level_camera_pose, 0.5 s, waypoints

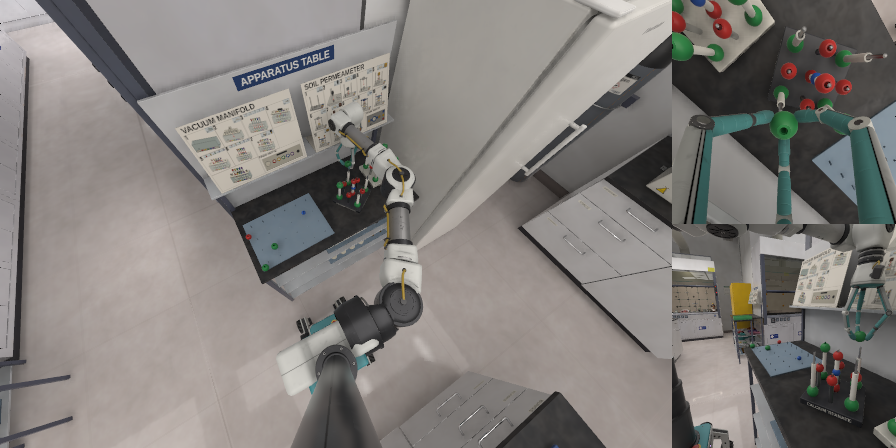R 60 908 788, 0 100 -1, -65 -1 -76, 28, tips 0 -20 199, 17 11 199, -18 11 199. Base. Camera 1112, 0 90 44, 100 0 0
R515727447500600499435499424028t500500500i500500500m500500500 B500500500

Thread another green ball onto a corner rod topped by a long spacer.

R516727448500600500435500424014t500511497i486490495m514491495
